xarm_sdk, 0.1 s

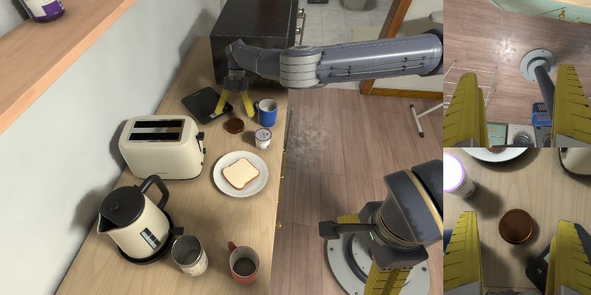R 529 -656 71, 34 40 -85, 75 -67 -2, 110. L 604 -8 252, 0 0 -100, -44 -90 0, 110. Camera 870 12 789, -23 -59 -77, -88 47 -9
right.set_servo_cartesian([528.9, -655.7, 70.8, -178.9, -31.7, 47.6])
right.set_gripper_position(849)
left.set_servo_cartesian([603.7, -8.2, 251.6, 180.0, -0.1, -25.8])
left.set_gripper_position(849)

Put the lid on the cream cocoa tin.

right.set_servo_cartesian([529.1, -656.4, 66.0, -179.6, -32.0, 48.6])
left.set_servo_cartesian([603.7, -7.7, 251.5, 180.0, 0.0, -25.8])
